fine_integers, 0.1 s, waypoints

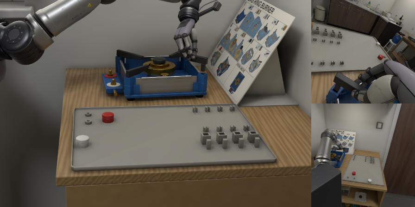R 335 -581 125, -11 -36 -93, -96 28 0, 7, tips 12 28 104, 19 47 106, 5 49 105, -8 36 47. Base. Camera -1128 -1010 549, 88 33 -36, 36 -93 2
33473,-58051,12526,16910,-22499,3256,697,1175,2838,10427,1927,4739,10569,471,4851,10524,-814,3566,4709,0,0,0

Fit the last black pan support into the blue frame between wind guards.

33473,-58051,12326,17018,-22432,3266,0,1453,4584,9803,1796,3849,10266,438,4240,10266,-809,3476,4790,19,46,5
